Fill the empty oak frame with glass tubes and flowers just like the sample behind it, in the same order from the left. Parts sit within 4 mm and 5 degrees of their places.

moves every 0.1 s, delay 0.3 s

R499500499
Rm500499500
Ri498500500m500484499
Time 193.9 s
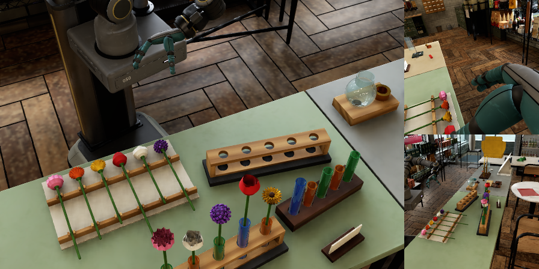C549 R473710488479559422404502527081t513490603i518589604m503590605e485680593

Ri496500500m500463488
R500500499i496500500m501453468
Ri497500500m502464463
Rm501483472
hold
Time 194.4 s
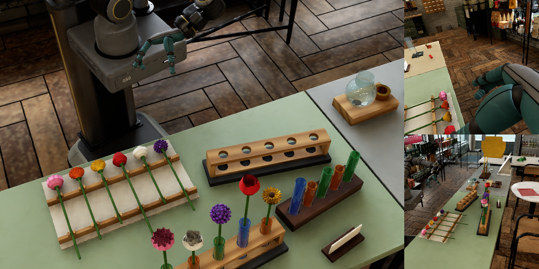C549 R473710488479559422404502527069t513490603i515589604m504553593e485680593

Rm500498494
Rm500500496
B502503498
B508511493
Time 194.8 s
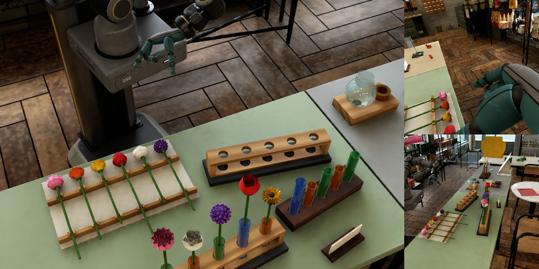C549 R473710488479559422404502527060t513490603i513589604m505536566e485680593

B516522486
B523533479
B530542473
B535548469
